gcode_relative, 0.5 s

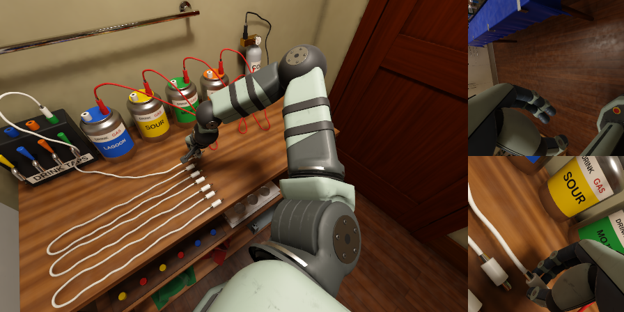R 504 -332 38, -2 -7 -100, 98 -21 -1, 10, tips 12 26 104, 20 48 106, 5 49 105, -8 34 50. L 127 451 243, -6 -59 -81, 76 -56 35, 27, tips 13 -20 104, 20 -59 105, 5 -59 106, -8 -34 55. Base. Head -51 50. Camera 102 -60 583, 41 -50 -77, -77 -64 0

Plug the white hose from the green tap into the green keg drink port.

T1 G91 G1 X0.0 Y0.1 Z9.0 A0.0 B0.0 C0.0 S0.0
T1 M100 (ring) 0.0 1.0 -1.6
T2 G91 G1 X0.0 Y0.0 Z0.0 A0.0 B0.0 C0.0 S27.0
